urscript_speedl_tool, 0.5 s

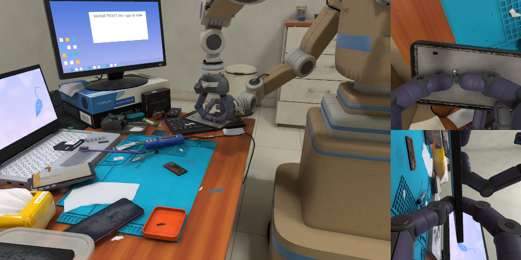R 37 322 884, -64 -3 -77, -5 -100 9, 0, tips 0 -7 145, 0 8 146. L 56 322 824, 5 100 2, -85 3 52, 5, tips 0 11 130, 0 -11 130. Camera 421, 0 39 92, 100 0 0

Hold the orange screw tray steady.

speedl(in_tool([0.000, 0.000, 0.000, 0.00, 0.00, 0.00]), a=5) # right
rq_move(254) # right
set_thumb([0.000, 0.000, 0.000]) # right
set_index([0.000, 0.000, 0.000]) # right
speedl(in_tool([0.000, 0.000, 0.000, 0.00, 0.00, 0.00]), a=5) # left
rq_move(255) # left
set_thumb([0.000, -0.003, -0.003]) # left
set_index([0.000, 0.008, -0.004]) # left
